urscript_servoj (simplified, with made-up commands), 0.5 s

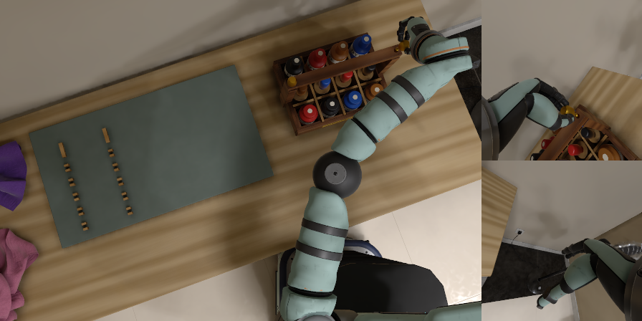R joints 126 121 -97 131 -124 89 -152, 418 -406 1052, 0 0 -100, 96 -30 0, 81, tips 13 -10 103, 18 89 104, 3 90 105. L joints 107 17 -57 43 80 -99 85, 702 -10 1022, 1 1 -100, -99 -16 -1, 16, tips 13 -24 104, 18 -52 105, 3 -52 105. Torso joints 181. Base. Camera 315 356 1978, 12 0 -99, 1 -100 0
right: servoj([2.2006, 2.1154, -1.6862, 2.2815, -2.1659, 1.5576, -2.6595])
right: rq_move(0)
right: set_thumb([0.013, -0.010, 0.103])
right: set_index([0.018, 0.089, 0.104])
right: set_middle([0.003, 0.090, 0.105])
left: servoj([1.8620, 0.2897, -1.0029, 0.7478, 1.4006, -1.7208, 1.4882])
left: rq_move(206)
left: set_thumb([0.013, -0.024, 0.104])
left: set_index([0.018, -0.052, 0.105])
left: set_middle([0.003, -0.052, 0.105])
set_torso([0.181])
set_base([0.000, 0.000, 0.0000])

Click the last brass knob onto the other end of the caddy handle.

right: servoj([2.2008, 2.1162, -1.6865, 2.2810, -2.1648, 1.5566, -2.6603])
left: servoj([1.8337, 0.2902, -1.0132, 0.7638, 1.3693, -1.6876, 1.4924])
left: rq_move(251)
left: set_thumb([0.014, -0.031, 0.102])
left: set_index([0.018, -0.046, 0.103])
left: set_middle([0.003, -0.050, 0.104])
set_base([0.000, 0.000, -0.0003])
